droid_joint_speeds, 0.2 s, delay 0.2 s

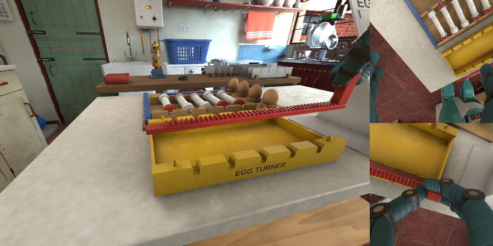R joints 105 66 -70 122 -97 75 -67, 479 -92 143, 30 20 -93, 84 -53 16, 2, tips 0 -13 145, 12 -1 143, -12 14 147. L joints 135 67 -81 67 -69 114 -56, 540 275 370, 0 0 -100, 0 -100 0, 126, tips 0 75 145, 12 -74 147, -12 -74 147. Torso joints 425. Base. Head 22 25. Camera 187 35 171, 84 34 -42, 38 -93 0

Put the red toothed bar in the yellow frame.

[-0.03, -0.02, -0.02, 0.00, -0.04, -0.02, 0.01, 1.00, 0.000, 0.000, 0.000, 0.000, 0.000, 0.000, 0.000, 0.000, 0.000, 0.00, 0.00, 0.00, 0.00, 0.00, 0.00, 0.00, 0.00, 0.000, 0.000, 0.000, 0.000, 0.000, 0.000, 0.000, 0.000, 0.000, 0.000, 0.000, 0.000, 0.00, 0.00, 0.00]
